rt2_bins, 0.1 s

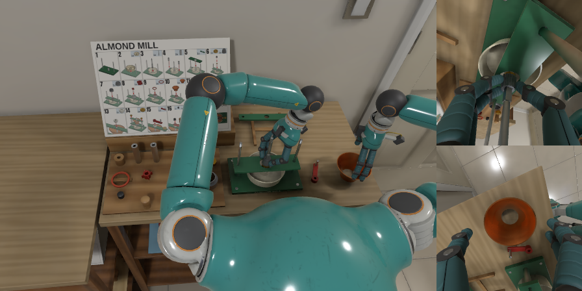R 383 -308 91, 0 1 -100, -94 34 0, 126, tips 0 -73 146, 12 71 146, -12 71 146. L 406 -26 90, -12 37 -92, -93 -37 -3, 19, tips 0 18 146, 12 -17 146, -12 -18 147. Base. Camera -191 207 890, 63 -8 -77, -9 -100 2

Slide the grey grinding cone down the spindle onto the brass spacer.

0 128 128 128 128 128 128 0 128 128 128 128 128 128 128 128 128 128 128 128 128 128 128 202 128 131 128 128 125 128 128 125 128 128 128 128
